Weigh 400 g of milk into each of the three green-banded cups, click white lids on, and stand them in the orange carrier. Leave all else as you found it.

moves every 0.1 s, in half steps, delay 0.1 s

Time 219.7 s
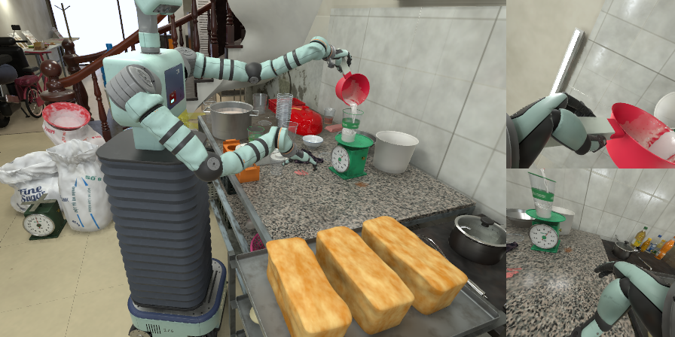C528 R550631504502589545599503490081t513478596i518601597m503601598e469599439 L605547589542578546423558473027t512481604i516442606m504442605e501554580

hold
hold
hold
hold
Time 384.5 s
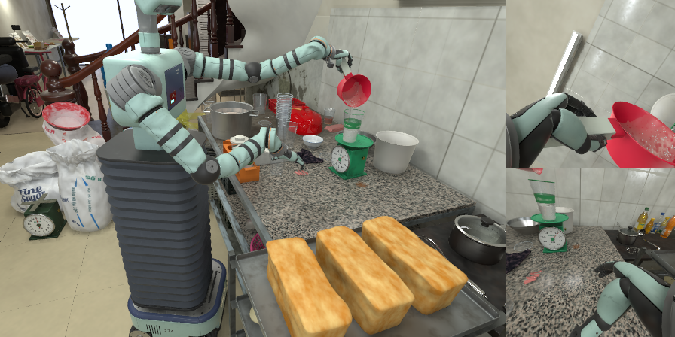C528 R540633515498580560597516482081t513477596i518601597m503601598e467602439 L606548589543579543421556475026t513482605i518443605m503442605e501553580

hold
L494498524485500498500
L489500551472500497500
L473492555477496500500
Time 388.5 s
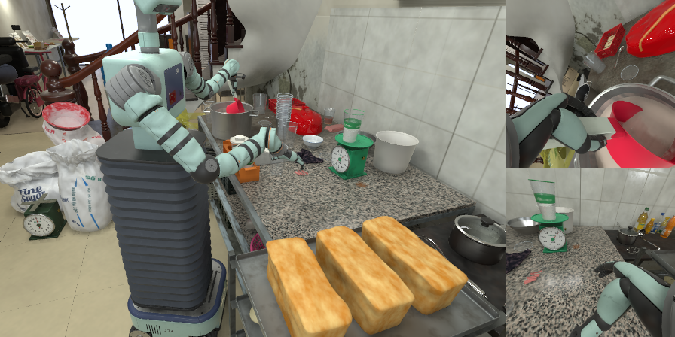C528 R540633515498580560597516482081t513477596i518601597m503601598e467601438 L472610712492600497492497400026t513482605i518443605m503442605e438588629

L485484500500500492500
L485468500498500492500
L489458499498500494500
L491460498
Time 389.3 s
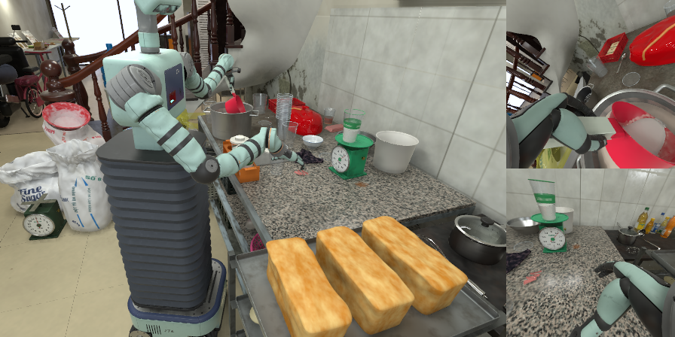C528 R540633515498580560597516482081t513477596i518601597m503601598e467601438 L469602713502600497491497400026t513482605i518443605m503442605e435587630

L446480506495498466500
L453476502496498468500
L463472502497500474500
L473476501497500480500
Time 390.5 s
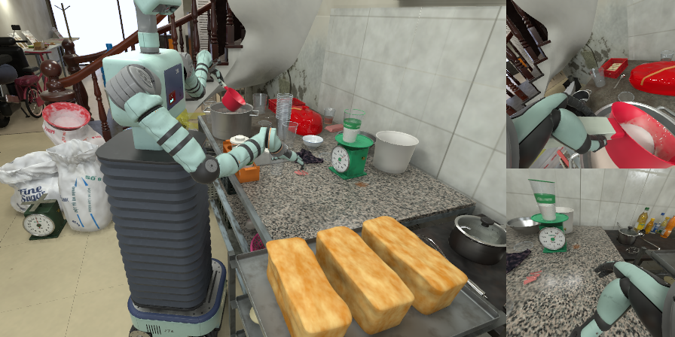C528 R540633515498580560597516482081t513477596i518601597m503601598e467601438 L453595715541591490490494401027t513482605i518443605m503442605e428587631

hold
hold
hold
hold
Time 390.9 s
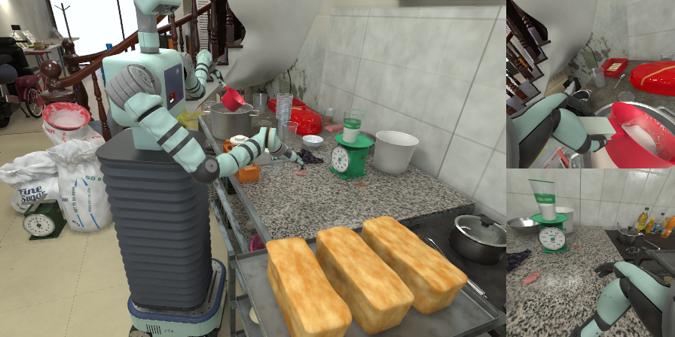C528 R540633515498580560597516482081t513477596i518601597m503601598e467601438 L453595715541591490490494401027t513482605i517443605m503442605e428587631

hold
L499494498
hold
hold
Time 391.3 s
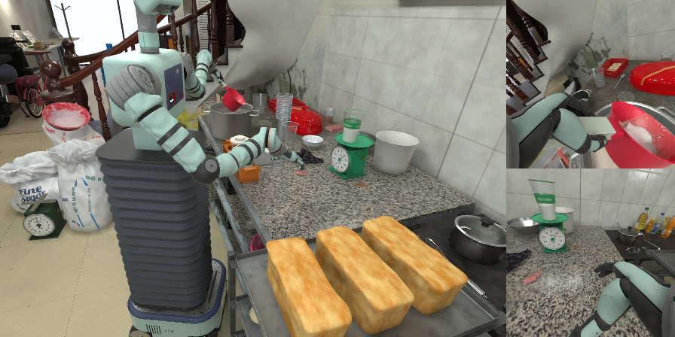C528 R540633515498580560597516482081t513477596i518601597m503601598e467601438 L453595715541591490490494401027t513482605i517443605m503442605e428587631

hold
L497480497501500498500
L498462494
L506444490
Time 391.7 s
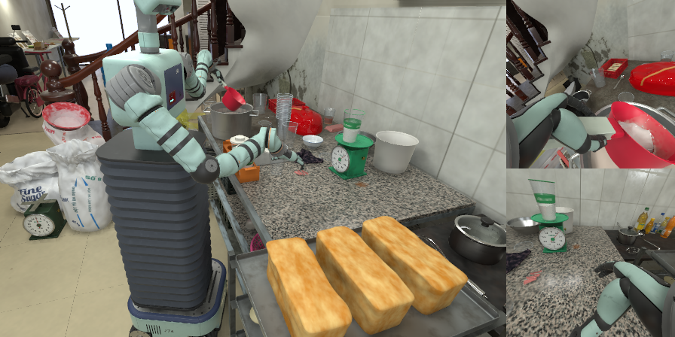C528 R540633515498580560597516482081t513477596i518601597m503601598e467601438 L454593715541591491490495401027t513482605i517443605m503442605e428587631

L514434484501502498500
L533434475503506497500
L548440464505508497500
L563448456505510497500
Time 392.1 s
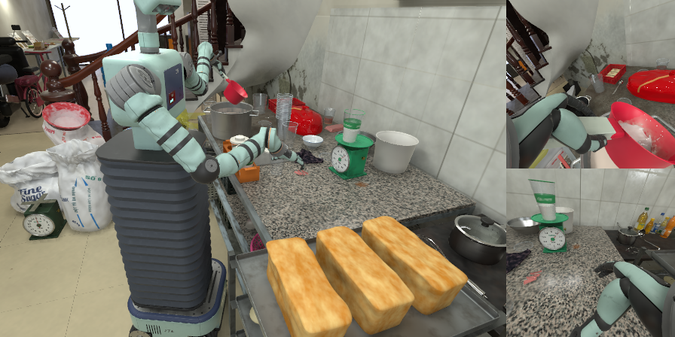C528 R540633515498580560597515482081t513477596i518601597m503601598e467601438 L458581712542590492488496401027t513482605i517443605m503442605e432583633

L574458451505512497500
L581462447507514496500
L581462447507514496500
L581462447505514497500
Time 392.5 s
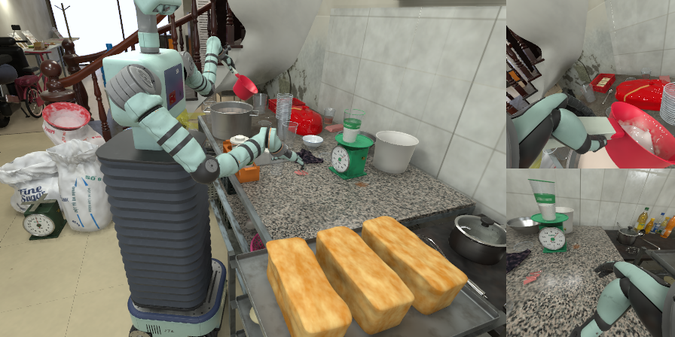C528 R540633515498580560597516482081t513477596i518601597m503601598e467601438 L474572702542590493480502402027t513482605i517443605m503442605e442584630

L581462445505514497500
L579464446507514494500
L581464445507514494500
L581464445507514496500e530492490
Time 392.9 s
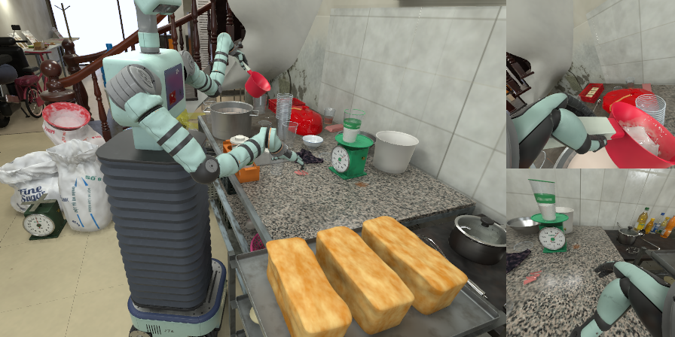C528 R540633515498580560597516482081t513477596i518601597m503601598e467601438 L493565691543590494470508405027t513482605i517443605m503442605e451584627

L579466446507514496500
L579468446507514494500
L580472443507512494500
L580474442507514496500
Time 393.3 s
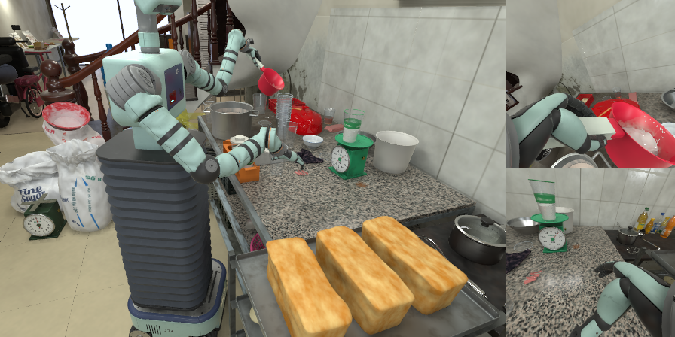C528 R540633515498580560597515482081t513477596i518601597m503601598e467601438 L512558679544589494461514409027t513482605i517443605m503442605e458582625

L580476442507514496500
L580478442507514494500
L577480440507514494500
L577484438507514494500
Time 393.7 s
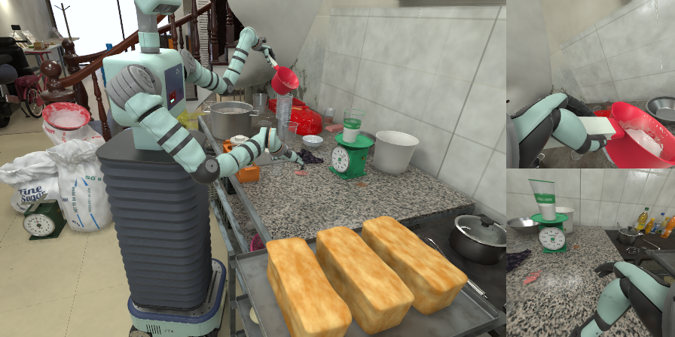C528 R540633515498580560597516482081t513477596i518601597m503601598e467601438 L530554667545589495452520414027t513482605i517443605m503442605e466579621

L577486438507514494500
L579488438507514496500
L578490436507514496500
L578492436507514494500
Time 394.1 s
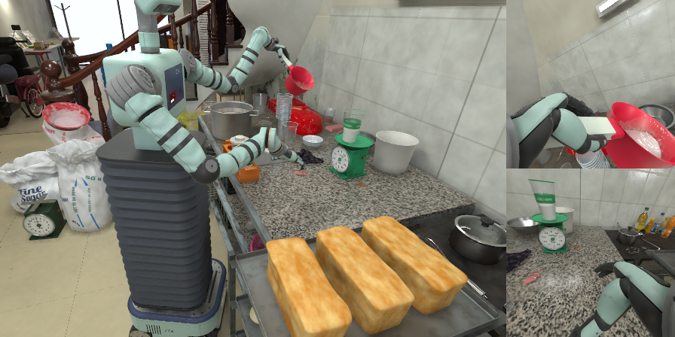C528 R540633515498580560597515482081t513477596i518601597m503601598e467601438 L548552654547588495444525421027t513482605i517443605m503442605e473576617

L578494436507514494500
L576498434507514496500
L576500434507514496500
L576500434507514494500
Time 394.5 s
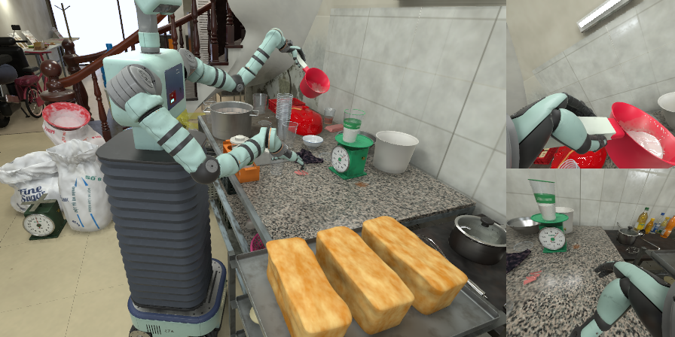C528 R540633515498580560597516482081t513477596i518601597m503601598e467601438 L567551640548588495437530429027t513482605i517443605m503442605e481573611

L575500432507514494500
L577498432509514494500
L578498434509514494500
L574500437507512496500
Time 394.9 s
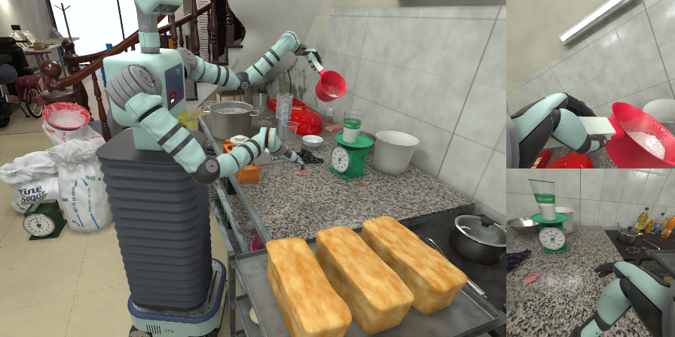C528 R540633515498580560597515482081t513477596i518601597m503601598e467601438 L585552626549587495431536438027t513482605i517443605m503442605e488567604

L568502438507512496500
L551506451505510495500
L532508467505506497500
L516498467515504500500
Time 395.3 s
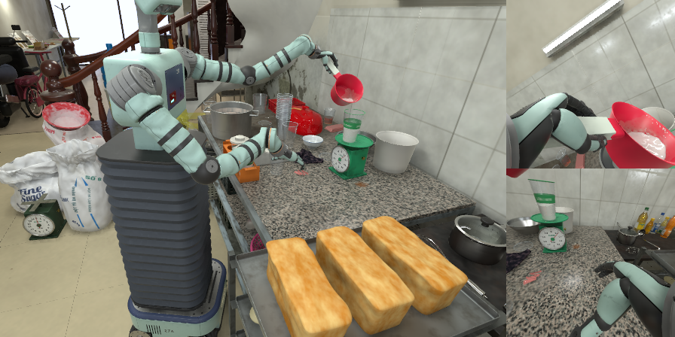C528 R540633515498580560597516482081t513477596i518601597m503601598e467601439 L600554613550586495426540446027t513482605i517443605m503442605e495559596

L506486461525502502500
L503482458530500502500
L501482458528500503500
L500482461523500502500
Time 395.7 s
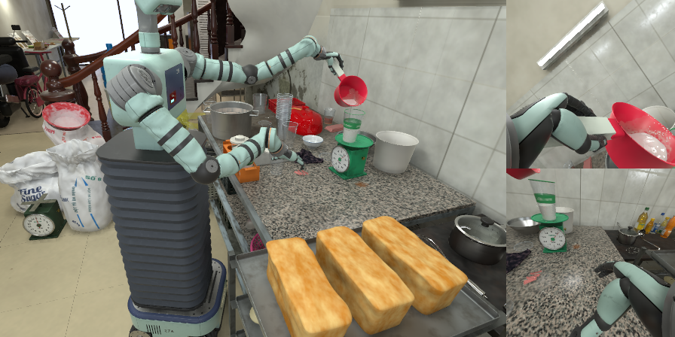C528 R540633515498580560597515482081t513477596i518601597m503601598e466602439 L604553606549587509425547454027t513482605i518443605m503442605e497558591

L501482465523500502500
L501482467523500502500
L501484465521500503500
L502486462521500503500
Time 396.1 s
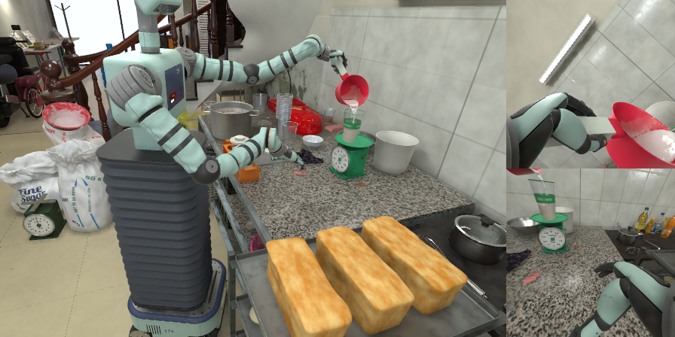C528 R540633515498580560597516482081t513477596i518601597m503601598e467601439 L605550599546585525423553463027t513482605i518443605m503442605e499556587

L502486462522500505500
L500488463522500505500
L501490465521500503500
L498492478513500501500
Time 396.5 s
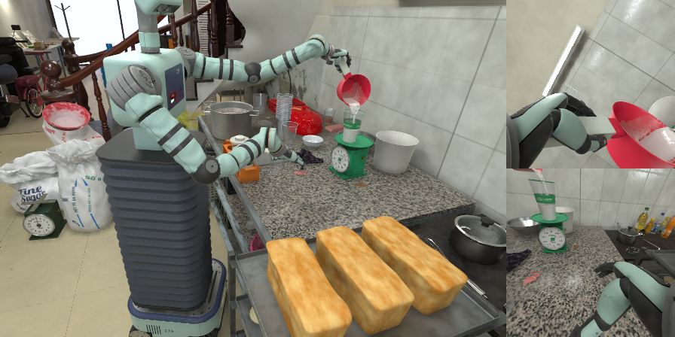C528 R540633515498580560597516482081t513477596i518601597m503601598e467601439 L606548592543581539421555472027t513482605i518443605m503442605e501554581

L495494491504500499500
hold
hold
hold
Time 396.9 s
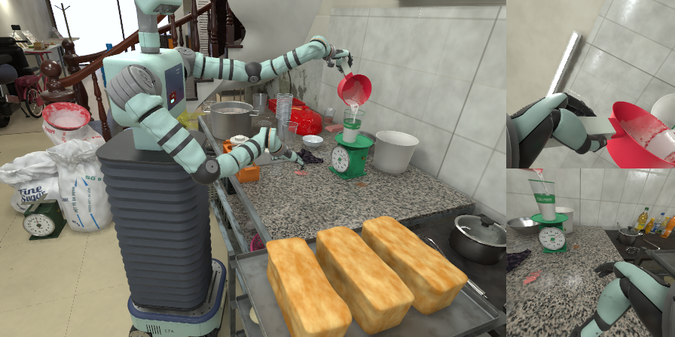C528 R540633515498580560597516482081t513477596i518601597m503601598e466602439 L606547589543579543421556475027t513482605i518443605m503442605e501553579

hold
hold
hold
hold
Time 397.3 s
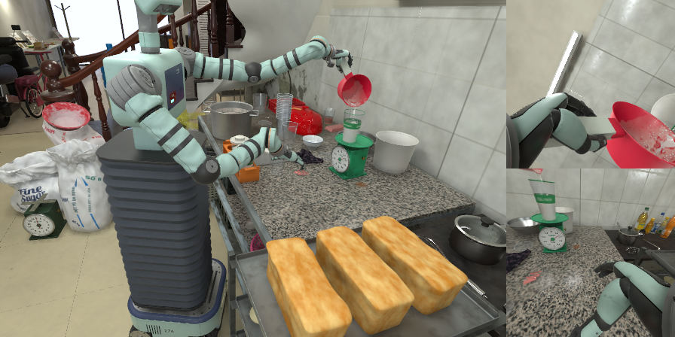C528 R540633515498580560597516482081t513477596i518601597m503601598e466601439 L606547589543579543421556475027t513482605i518443605m503442605e501553579

L494496500
hold
hold
L495496497
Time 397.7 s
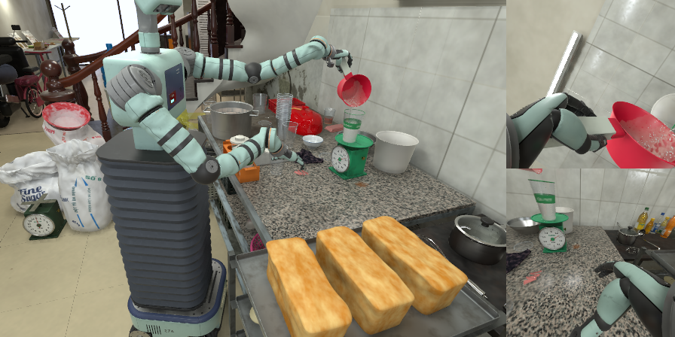C528 R540633515498580560597516482081t513477596i518601597m503601598e466601439 L606547589543579543421556475027t513482605i518443605m503442605e501554580

hold
hold
hold
hold
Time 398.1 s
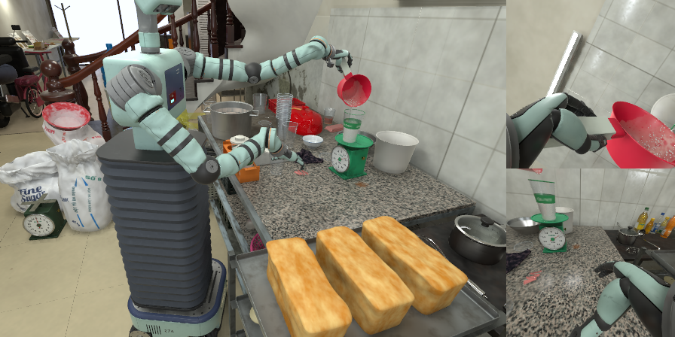C528 R540633515498580560597516482081t513477596i518601597m503601598e467601439 L606547589543579543421556475027t513482605i518443605m503442605e501554580

hold
hold
hold
L494500522485500498500
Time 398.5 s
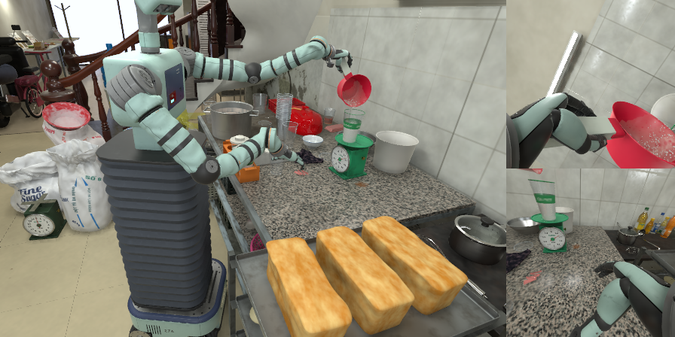C528 R540633515498580560597516482081t513477596i518601597m503601598e466601439 L606547589543579543421556475027t513482605i518443605m503442605e501554580

L488502547472498497500
L473494553479496499500e491506537
L458484553488492501500
L438492564490486503500
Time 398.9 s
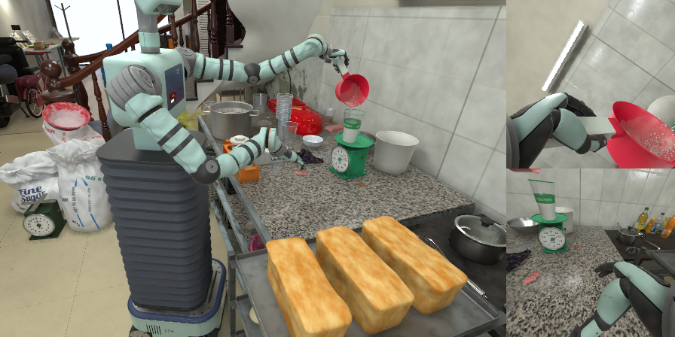C528 R540633515498580560597516482081t513477596i518601597m503601598e467601439 L604548595543584534422553468027t513482605i518443605m503442605e499555585

L421502577491480505500
L414508587489478507500
L412510590489478507500
L411508592489478507500
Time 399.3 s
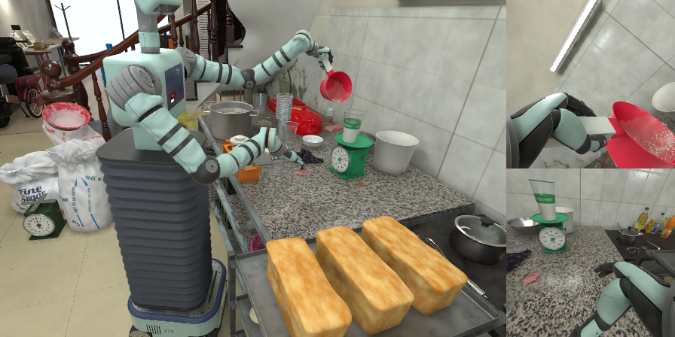C528 R540633515498580560597516482081t513477596i518601597m503601598e466601439 L588548613537588531426548453027t513482605i518443605m503442605e494564595

L411508592489478507500
L412510590489476507500e470522537
L411510586489476507500e470518537
L409508586489478507500
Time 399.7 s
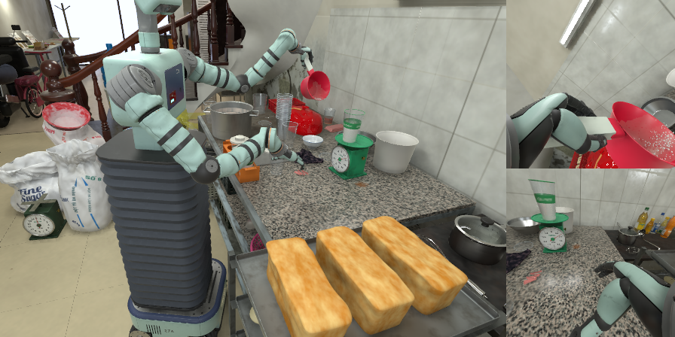C528 R540633515498580560597516482081t513477596i518601597m503601598e467601439 L568552634528592528433540437026t513482605i518443605m503442605e487572604

L407510585489478507500
L407510585489478507500
L406510583489478507500
L404512582488478509500
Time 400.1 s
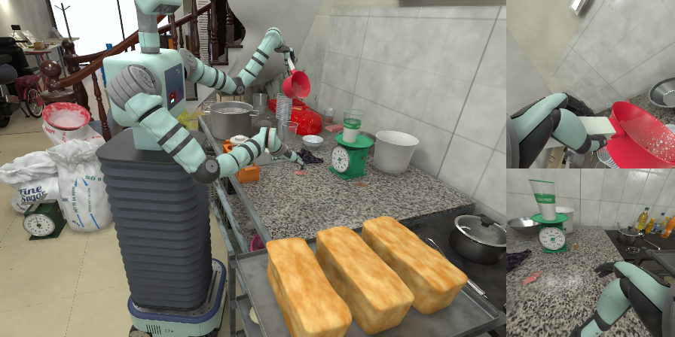C528 R540633515498580560597516482081t513477596i518601597m503601598e467602438 L548555653521595524443531424027t513482605i518443605m503442605e480576610

L403512580488478509500e471502531
L401510578489478507500
L400510576489478507500
L398512575489478507500
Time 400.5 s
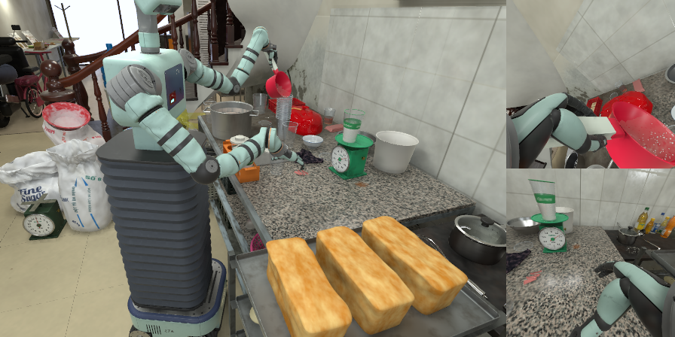C528 R540633515498580560597516482081t513477596i518601597m503601598e467602438 L530558669513597518453522415027t513482605i518443605m503442605e473577616

L397512573489478507500
L397514571489478507500e460492536
L397514571489478507500e455488539
L395512571489478507500e455484539
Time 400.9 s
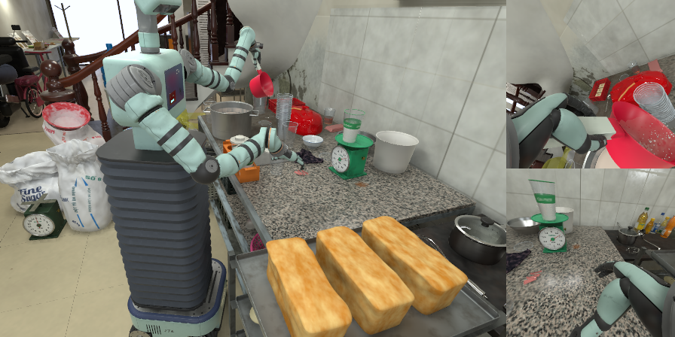C528 R540633515498580560597516482081t513477596i518601597m503601598e467601438 L505562687506599510468511406027t513482605i518443605m503442605e466576623

L397514571489478507500e452480538
L404520567492480508500e447484535
L415526560492482510500
L438544546494484510500
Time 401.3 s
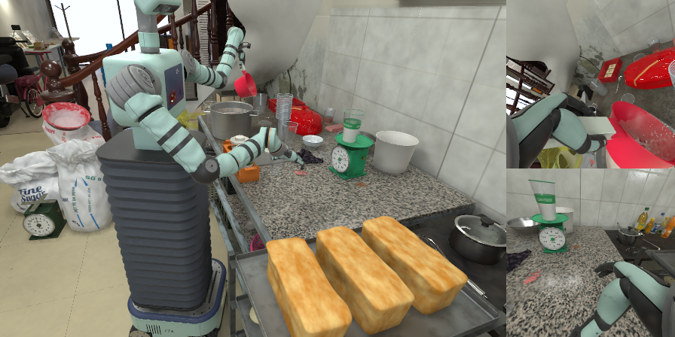C528 R540633515498580560597515482081t513477596i518601597m503601598e467601438 L483566703500600502483502402027t513482605i518443605m503442605e455572631

L463560531497488511500
L486580516499494513500
L503592505502496514500
L514596498504498514500
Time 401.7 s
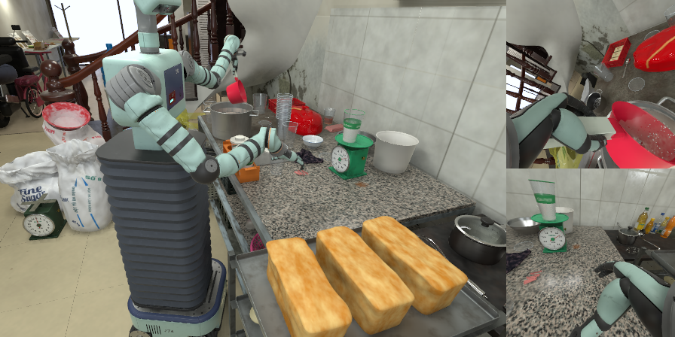C528 R540633515498580560597516482081t513477596i518601597m503601598e467601438 L473580711492600498492497400026t513482605i518443605m503442605e448575633

L517596495503500512500e480536489
L509590495502500508500
L501580496
L497550497
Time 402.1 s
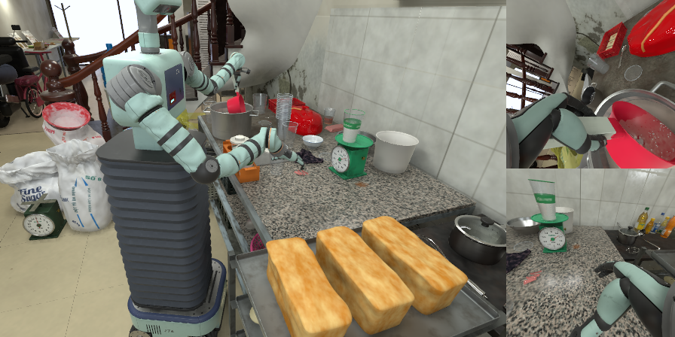C528 R540633515498580560597516482081t513477596i518601597m503601598e467602438 L477602711483598499493498400026t513482605i518443605m503442605e444584630

L496520499
L491498498499500496500
L485482498500500492500
L485466500500500492500
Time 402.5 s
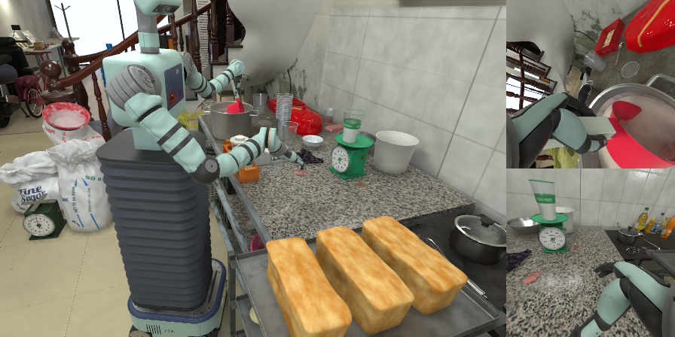C528 R540633515498580560597516482081t513477596i518601597m503601598e467602438 L476609711484599499493498400026t513482605i518443605m503442605e442586629

L489456499498500494500
L491458498499500496500
L487468499498500494500
L471476501498500484500
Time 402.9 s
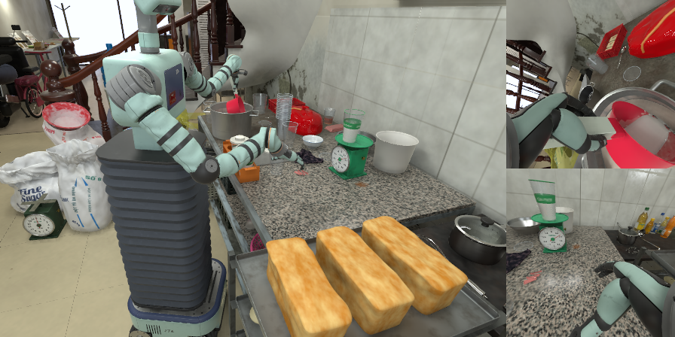C528 R540633515498580560597515482081t513477596i518601597m503601598e467602438 L474602711489599498493498400027t513482605i518443605m503442605e442585630

L453482504497500474500
L443480505496500468500
L443476505495500466500
L449472503496500468500e474500505
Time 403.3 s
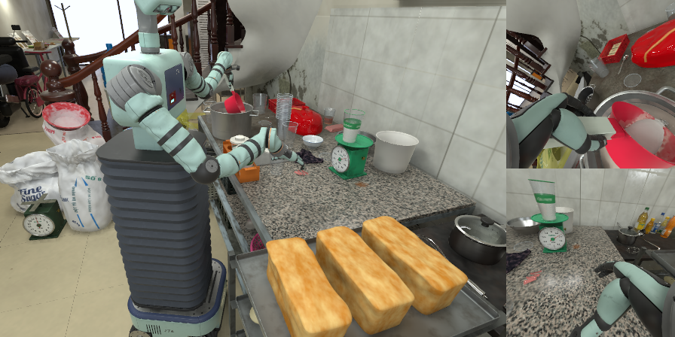C528 R540633515498580560597516482081t513477596i518601597m503601598e467602438 L467599712503600496492497400027t513482605i518443605m503442605e437587630

L459470503497500472500
L469472502497500480500
L477478500498500486500
L485486498499500490500
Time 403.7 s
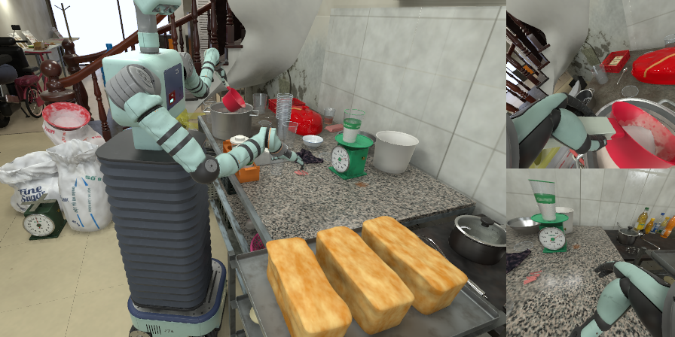C528 R540633515498580560597516482081t513477596i518601597m503601598e467601438 L458593714527596493491495401027t513482605i518443605m503442605e433587631

L491492498498500494500
hold
L495494497
hold
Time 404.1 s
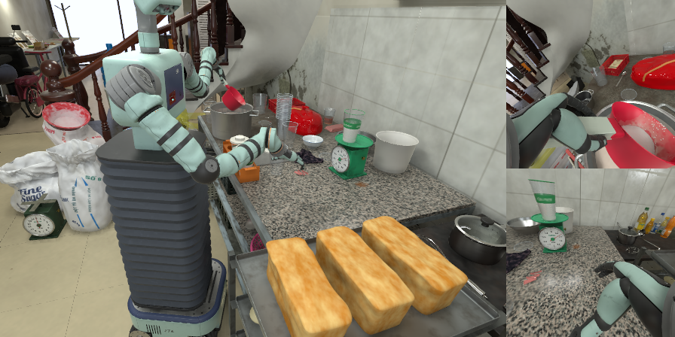C528 R540633515498580560597516482081t513477596i518601597m503601598e467601438 L456592714532594492490495401027t513482605i518443605m503442605e432586631

L498492499
hold
hold
hold
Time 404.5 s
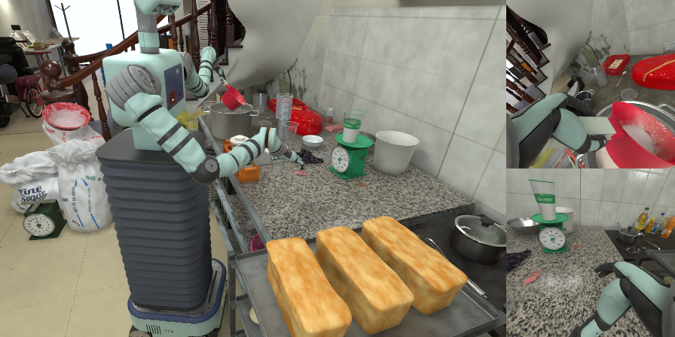C528 R540633515498580560597516482081t513477596i518601597m503601598e467601438 L456591714532594492491495401027t513482605i518443605m503442605e432586631

L497496497
L497492497499500498500
L495478497500500494500
L493464496499500490500
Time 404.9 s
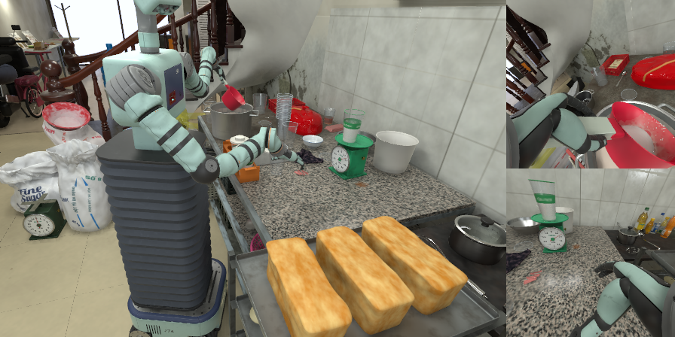C528 R540633515498580560597516482081t513477596i518601597m503601598e467601438 L456591714532594492491495401027t513482605i518443605m503442605e433586631

L500450492499502488500
L512440484501504487500
L537442469503508489500
L563450456504510493500
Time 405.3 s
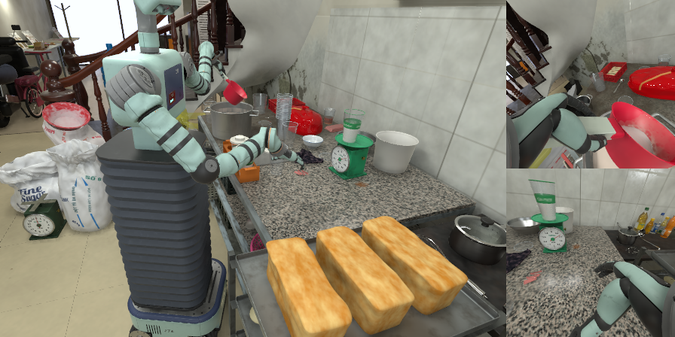C528 R540633515498580560597515482081t513477596i518601597m503601598e467601438 L457581712540591492489496401027t513482605i518443605m503442605e435582633

L577456448507512494500
L583460445507514496500
L585462444507514496500
L585462446507514496500
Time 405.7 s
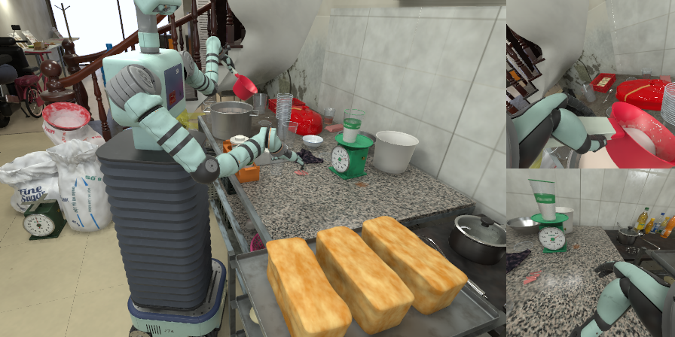C528 R540633515498580560597516482081t513477596i518601597m503601598e467601438 L474572702542590493480502402027t513482605i517443605m503442605e446583630

L585462444505514497500
L585462444505514495500e537496484
L585462444507516494500
L585464444507516496500
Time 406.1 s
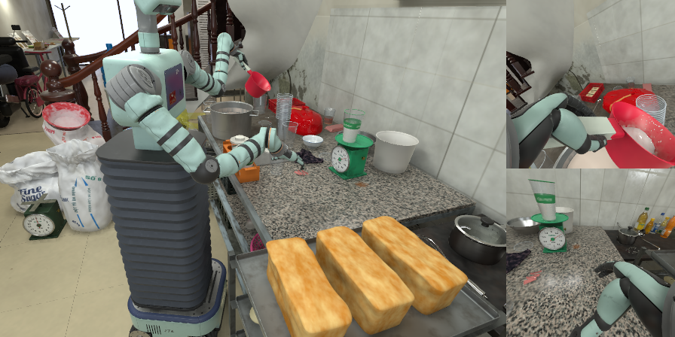C528 R540633515498580560597515482081t513477596i518601597m503601598e467601438 L493565691543590493471507405027t513482605i517443605m503442605e455583626

L584466442507514496500
L584468442507514496500
L584470441507514494500
L581474439507514494500
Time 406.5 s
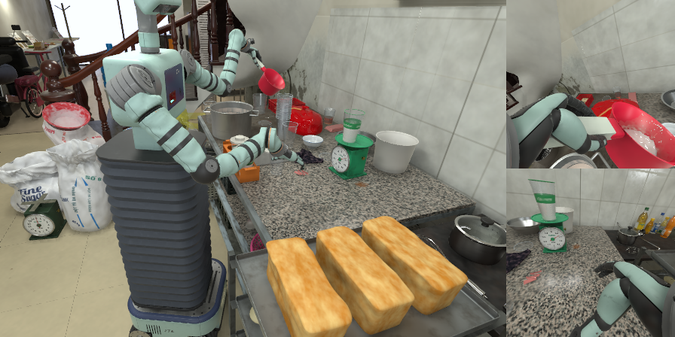C528 R540633515498580560597516482081t513477596i518601597m503601598e467601438 L513558679544590494461513409027t513482605i517443605m503442605e464581622

L581476439507514496500
L581478439507514496500
L582482437507514494500
L582484437509514494500
